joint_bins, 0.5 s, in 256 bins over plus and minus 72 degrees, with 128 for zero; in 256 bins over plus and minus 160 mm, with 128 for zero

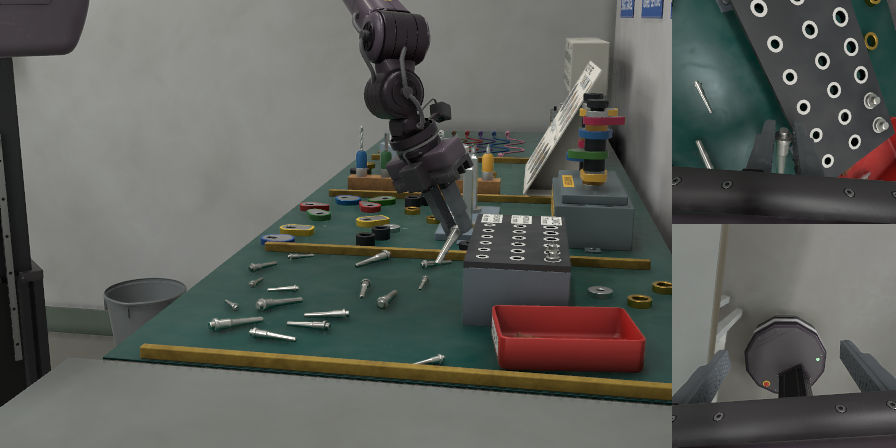R joints -8 1 -2 112 3 -104 24, 404 -215 1004, 0 0 -100, -41 -91 0, 110. L joints 71 85 -101 97 -53 -31 26, 409 556 1023, 19 40 -90, 93 23 30, 17. Torso joints 946. Base. Camera 1348 -226 1311, -83 51 -23, 53 85 -1

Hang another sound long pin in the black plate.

128 128 128 128 128 128 128 255 133 122 132 125 116 99 111 0 128 128 128 128
